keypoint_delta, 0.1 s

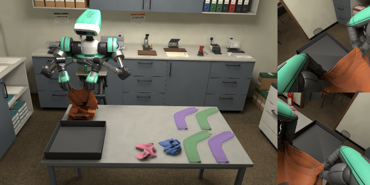R -475 752 1565, 22 97 11, 20 7 -98, 0, tips 13 43 125, 21 53 126, 2 49 126, -12 46 122, -28 49 109. L -352 752 1573, -24 97 9, 13 -6 99, 0, tips 14 -41 125, 21 -53 126, 2 -49 125, -13 -47 121, -28 -49 109. Base. Camera 1012, 1 44 90, 100 -3 0

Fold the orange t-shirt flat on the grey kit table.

R497471513506502482506499482t506533484i497478490m503490494r500501500l500500500 L503471514495503481495499481t504466483i498522491m502509495r500499501l500500500 B500500500
